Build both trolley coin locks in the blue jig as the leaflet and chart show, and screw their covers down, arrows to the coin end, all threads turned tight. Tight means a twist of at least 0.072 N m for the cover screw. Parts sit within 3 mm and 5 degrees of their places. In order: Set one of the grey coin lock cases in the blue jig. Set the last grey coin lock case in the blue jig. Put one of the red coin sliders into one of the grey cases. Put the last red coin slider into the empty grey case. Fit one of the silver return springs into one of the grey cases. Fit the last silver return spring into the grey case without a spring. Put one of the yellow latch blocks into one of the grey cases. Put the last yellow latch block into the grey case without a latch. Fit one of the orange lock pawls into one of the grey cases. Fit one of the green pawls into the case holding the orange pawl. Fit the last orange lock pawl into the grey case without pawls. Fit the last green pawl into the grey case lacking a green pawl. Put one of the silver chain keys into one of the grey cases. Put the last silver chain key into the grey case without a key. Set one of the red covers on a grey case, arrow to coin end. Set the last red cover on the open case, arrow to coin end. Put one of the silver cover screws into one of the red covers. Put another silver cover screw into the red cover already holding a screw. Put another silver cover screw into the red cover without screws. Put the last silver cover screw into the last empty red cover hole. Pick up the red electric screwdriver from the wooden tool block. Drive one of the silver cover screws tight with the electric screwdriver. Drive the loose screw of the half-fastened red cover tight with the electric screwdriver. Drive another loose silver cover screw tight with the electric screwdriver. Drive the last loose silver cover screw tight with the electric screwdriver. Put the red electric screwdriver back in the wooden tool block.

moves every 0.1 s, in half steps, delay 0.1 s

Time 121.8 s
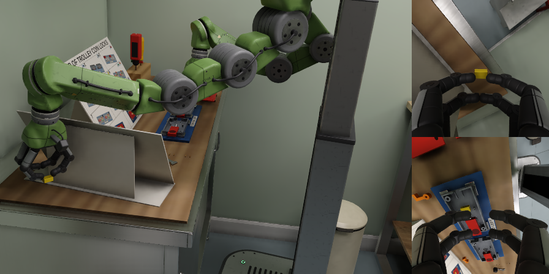C524 R497630642492599485592501462028t518478630i518522630m482522630r482478630e573597644 L410627482487599507426495433016t518516631i518484631m482492627r482506627e485582513

L514470498498538501500
L512466499498538501500
L511464501498538501500
L507460504498536501500
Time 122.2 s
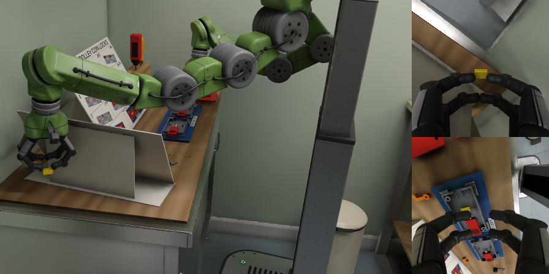C524 R497630642492599485592501462028t518478630i518522630m482522630r482478630e573597644 L412620482489599509409494458016t518516631i518484631m482492627r482506627e485578512

L504454507498536499500
L501448512498536499500
L498448515498536499500e485464500
L500464513500522500500
